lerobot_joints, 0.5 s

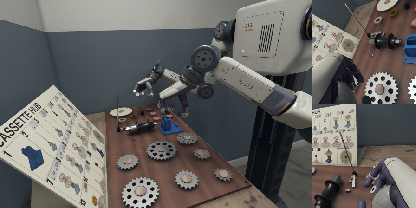R joints 5 13 28 106 60 -77 6, 526 -308 949, 21 71 -67, 98 -18 12, 14, tips 17 25 106, 18 64 107, 6 44 74, -10 40 66, -22 39 59. L joints 41 20 -40 104 46 -83 0, 539 28 975, 0 0 -100, -64 77 0, 15, tips 17 -24 106, 17 -65 107, 6 -43 74, -10 -40 66, -21 -39 59. Torso joints 756. Base. Camera 790 477 1210, -37 -87 -34, -91 40 -5
{"right_j1.pos": 5.1, "right_j2.pos": 13.1, "right_j3.pos": 28.1, "right_j4.pos": 106.2, "right_j5.pos": 59.6, "right_j6.pos": -76.9, "right_j7.pos": 6.1, "right_grip.pos": 15, "right_thumb_x.pos": 16.8, "right_thumb_y.pos": 24.8, "right_thumb_z.pos": 106.5, "right_index_x.pos": 17.6, "right_index_y.pos": 64.3, "right_index_z.pos": 107.4, "right_middle_x.pos": 6.1, "right_middle_y.pos": 43.5, "right_middle_z.pos": 74.3, "right_ring_x.pos": -10.3, "right_ring_y.pos": 40.0, "right_ring_z.pos": 65.9, "right_little_x.pos": -21.7, "right_little_y.pos": 39.5, "right_little_z.pos": 59.1, "left_j1.pos": 41.1, "left_j2.pos": 20.0, "left_j3.pos": -40.3, "left_j4.pos": 104.4, "left_j5.pos": 45.5, "left_j6.pos": -83.1, "left_j7.pos": 0.4, "left_grip.pos": 15, "left_thumb_x.pos": 16.8, "left_thumb_y.pos": -24.4, "left_thumb_z.pos": 106.2, "left_index_x.pos": 17.5, "left_index_y.pos": -65.1, "left_index_z.pos": 107.5, "left_middle_x.pos": 6.0, "left_middle_y.pos": -43.4, "left_middle_z.pos": 73.5, "left_ring_x.pos": -10.2, "left_ring_y.pos": -40.0, "left_ring_z.pos": 65.9, "left_little_x.pos": -21.3, "left_little_y.pos": -39.3, "left_little_z.pos": 59.3, "t1.pos": 755.8, "forward.pos": 0.0, "left.pos": 0.0, "turn_left.pos": 0.0}

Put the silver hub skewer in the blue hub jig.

{"right_j1.pos": 11.9, "right_j2.pos": 12.2, "right_j3.pos": 23.5, "right_j4.pos": 89.4, "right_j5.pos": 74.2, "right_j6.pos": -63.6, "right_j7.pos": 5.9, "right_grip.pos": 10, "right_thumb_x.pos": 17.5, "right_thumb_y.pos": 28.9, "right_thumb_z.pos": 106.4, "right_index_x.pos": 17.8, "right_index_y.pos": 64.3, "right_index_z.pos": 107.2, "right_middle_x.pos": 6.1, "right_middle_y.pos": 43.5, "right_middle_z.pos": 75.0, "right_ring_x.pos": -9.9, "right_ring_y.pos": 40.0, "right_ring_z.pos": 65.5, "right_little_x.pos": -21.0, "right_little_y.pos": 39.4, "right_little_z.pos": 60.0, "left_j1.pos": 43.0, "left_j2.pos": 18.6, "left_j3.pos": -43.2, "left_j4.pos": 99.8, "left_j5.pos": 58.6, "left_j6.pos": -82.1, "left_j7.pos": -19.3, "left_grip.pos": 10, "left_thumb_x.pos": 17.4, "left_thumb_y.pos": -29.2, "left_thumb_z.pos": 106.5, "left_index_x.pos": 17.4, "left_index_y.pos": -64.3, "left_index_z.pos": 107.8, "left_middle_x.pos": 6.0, "left_middle_y.pos": -43.4, "left_middle_z.pos": 75.1, "left_ring_x.pos": -9.3, "left_ring_y.pos": -40.0, "left_ring_z.pos": 66.0, "left_little_x.pos": -21.4, "left_little_y.pos": -39.3, "left_little_z.pos": 60.3, "t1.pos": 756.6, "forward.pos": 0.0, "left.pos": 0.1, "turn_left.pos": 0.0}
